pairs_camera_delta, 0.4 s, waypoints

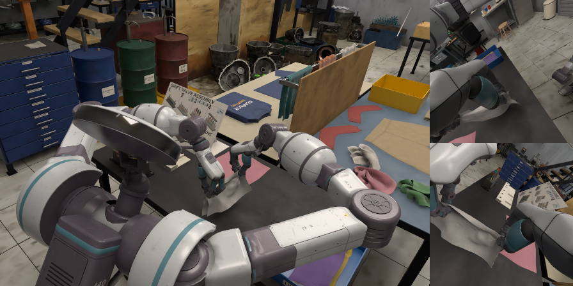R 101 118 1309, -5 84 54, -74 -39 54, 0, tips 23 52 151, 25 69 154, 6 60 152. L -21 186 1196, -6 85 53, -75 -39 53, 0, tips 21 -46 154, 29 -65 155, 4 -64 155. Base. Camera 941, 5 -84 -53

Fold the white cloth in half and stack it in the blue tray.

R: position x=+68 y=+37 z=-29 rotation rx=-0.4 ry=-0.4 rz=-0.4 thumb thumb_x=+3 thumb_y=+26 thumb_z=-12 index index_x=+4 index_y=-22 index_z=-9 middle middle_x=+0 middle_y=-6 middle_z=-3 | L: position x=+68 y=+38 z=-30 rotation rx=+0.1 ry=+0.2 rz=-0.4 thumb thumb_x=+4 thumb_y=-36 thumb_z=-16 index index_x=+0 index_y=+25 index_z=-11 middle middle_x=+2 middle_y=+12 middle_z=-6 | base forward=+0 left=+0 turn_left=+0.0
